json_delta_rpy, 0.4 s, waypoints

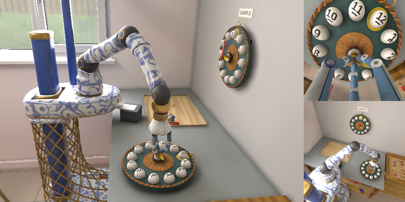R 394 -444 95, 0 0 -100, 28 -96 0, 11, tips 0 -13 147, 12 6 147, -12 7 147. Base. Camera 258 -1267 660, 11 92 -38, 99 -11 3

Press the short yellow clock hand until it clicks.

{"arm": {"position": {"x": -0.6, "y": -0.5, "z": -0.9}, "grip": 0.00, "thumb": {"thumb_x": 0.0, "thumb_y": 9.4, "thumb_z": -4.4}, "index": {"index_x": -13.3, "index_y": -7.7, "index_z": -7.4}, "middle": {"middle_x": 13.5, "middle_y": -7.7, "middle_z": -7.4}}, "base": {"forward": 0.0, "left": 0.1, "turn_left": 0.0}}
